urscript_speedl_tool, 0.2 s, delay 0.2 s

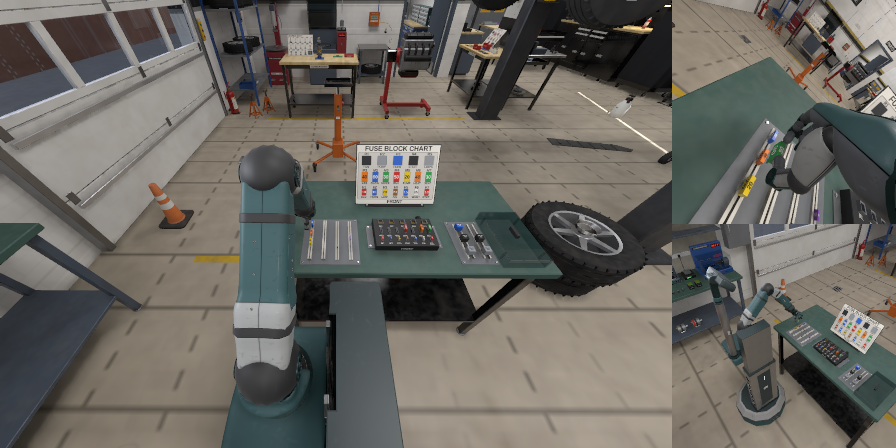R -121 708 670, 0 100 0, 3 0 100, 14, tips 18 26 107, 17 66 108, 7 44 66. Base. Head -90 47. Camera 817, 0 73 69, 100 0 0

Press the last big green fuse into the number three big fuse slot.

speedl(in_tool([0.000, 0.000, 0.000, 0.00, 0.00, 0.00]), a=5)
rq_move(255)
set_thumb([0.000, 0.000, 0.000])
set_index([0.000, 0.000, 0.000])
set_middle([0.000, 0.005, -0.004])
set_base([0.000, 0.000, 0.00])
set_head([0.00, 0.00])
